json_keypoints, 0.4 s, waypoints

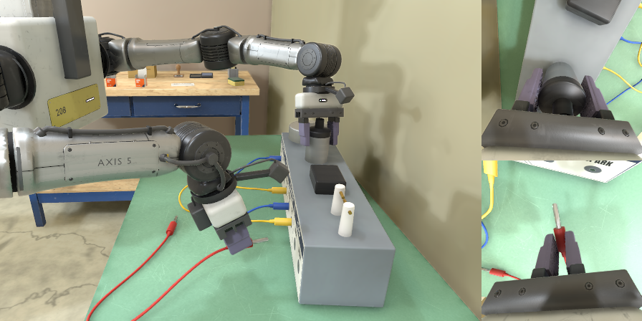R 567 -324 907, 29 18 -94, 51 -86 -1, 14. L 695 -25 986, 8 -24 -97, -95 -31 0, 52. Base. Camera 660 -810 1253, -16 91 -39, 98 18 1
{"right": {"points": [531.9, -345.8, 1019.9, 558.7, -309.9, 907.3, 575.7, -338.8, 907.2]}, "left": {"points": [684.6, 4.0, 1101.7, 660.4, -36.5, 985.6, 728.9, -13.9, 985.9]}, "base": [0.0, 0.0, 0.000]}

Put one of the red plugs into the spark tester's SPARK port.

{"right": {"points": [558.7, -343.4, 1002.0, 596.7, -324.6, 889.3, 601.3, -344.0, 889.4]}, "left": {"points": [684.7, 4.8, 1103.9, 664.1, -34.1, 988.1, 723.2, -15.1, 987.8]}, "base": [-0.6, -0.1, 0.000]}
